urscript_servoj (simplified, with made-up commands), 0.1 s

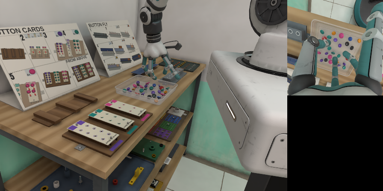R joints 58 42 100 -22 40 -72, 298 -493 101, -21 -12 -97, 83 51 -24, 48, tips 0 -32 147, 110 -35 132, 19 26 146, -19 26 146, -111 -36 131. Torso joints 780. Base. Camera 264 410 393, 9 -91 -41, -99 -13 8
servoj([1.0095, 0.7373, 1.7486, -0.3854, 0.6957, -1.2607])
rq_move(177)
set_thumb([0.000, -0.032, 0.147])
set_index([0.110, -0.035, 0.132])
set_middle([0.019, 0.026, 0.146])
set_ring([-0.019, 0.026, 0.146])
set_little([-0.111, -0.036, 0.131])
set_torso([0.780])
set_base([0.000, 0.000, 0.0000])

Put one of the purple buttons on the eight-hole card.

servoj([1.0119, 0.7480, 1.7211, -0.3571, 0.7473, -1.1363])
rq_move(176)
set_thumb([0.000, -0.033, 0.147])
set_index([0.113, -0.036, 0.128])
set_little([-0.114, -0.037, 0.128])
